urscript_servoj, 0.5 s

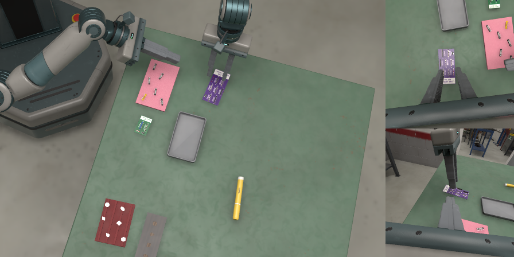R joints 54 -13 -70 103 -160 71 35, 498 381 888, 44 76 -48, 87 -50 0, 0. L joints 44 65 -23 103 -100 102 -12, 571 488 858, 20 -16 -97, -61 -79 0, 33. Torso joints 572. Camera 1167 61 2394, -28 18 -94, 37 93 7
servoj([0.9440, -0.2235, -1.2236, 1.8060, -2.7878, 1.2427, 0.6190]) # right
rq_move(255) # right
servoj([0.7597, 1.1358, -0.3956, 1.8047, -1.7441, 1.7718, -0.2121]) # left
rq_move(190) # left
set_torso([0.572])

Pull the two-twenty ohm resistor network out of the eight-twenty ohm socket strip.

servoj([0.9439, -0.2239, -1.2239, 1.8072, -2.7884, 1.2436, 0.6195]) # right
servoj([0.8326, 1.0473, -0.4610, 1.6618, -1.8090, 1.7669, -0.3851]) # left
rq_move(223) # left
